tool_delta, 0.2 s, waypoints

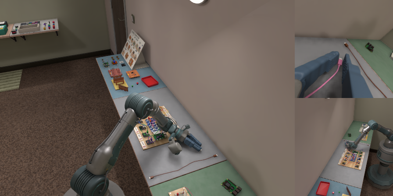R 286 1042 913, 80 40 -44, -39 -20 -90, 15. Base. Camera 1063, -2 58 81, 100 3 0

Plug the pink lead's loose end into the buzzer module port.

R497500501500500500500 B500500500
